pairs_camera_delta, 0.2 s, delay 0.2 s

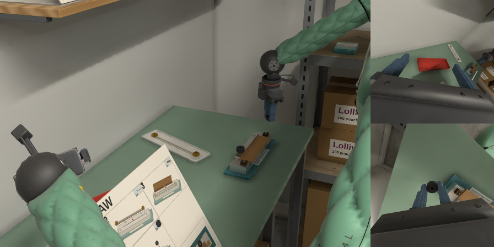R 315 -27 1671, 3 91 42, 31 39 -87, 26. L -265 85 921, -19 -2 98, 92 -35 17, 110. Base. Camera 1584, -3 -91 -42

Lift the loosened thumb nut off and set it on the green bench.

R: position x=+10 y=+46 z=+33 rotation rx=+0.5 ry=+12.9 rz=+6.3 grip=-5 | L: position x=+0 y=+0 z=+0 rotation rx=+0.1 ry=+0.0 rz=-0.1 | base forward=+0 left=+0 turn_left=+0.0
